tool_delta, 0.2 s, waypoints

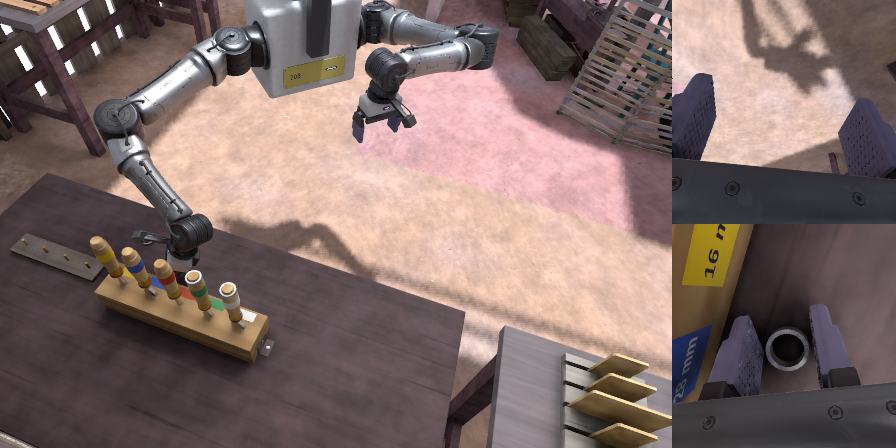R -373 963 577, -49 87 -9, -18 0 98, 38. L 145 706 862, 0 100 0, -89 0 -45, 94. Base. Camera 983, 5 79 61, 100 -6 0

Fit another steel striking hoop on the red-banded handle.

R500500500500500500462 B500500500
